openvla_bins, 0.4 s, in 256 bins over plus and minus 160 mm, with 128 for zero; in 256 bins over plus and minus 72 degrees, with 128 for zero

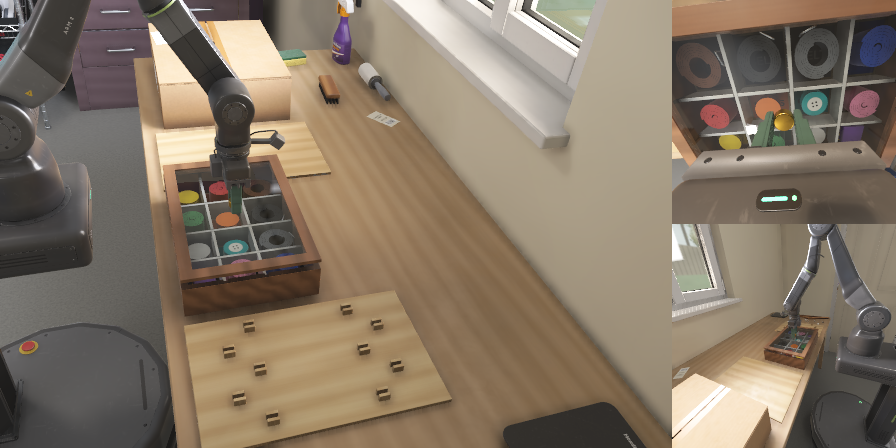R -209 -44 1231, -8 78 62, 29 61 -74, 27. Base. Camera 853, 8 -78 -62

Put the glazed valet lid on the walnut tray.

127 136 134 128 128 128 0 128 128 128
